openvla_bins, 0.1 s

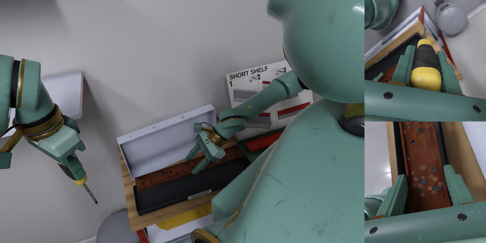R 36 150 749, -59 72 35, -33 -62 71, 52. L -230 102 449, 7 75 66, -85 -30 43, 29. Base. Camera 1568, -7 -75 -66

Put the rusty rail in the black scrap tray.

130 140 137 128 130 130 96 128 128 128 128 128 128 0 128 128 128
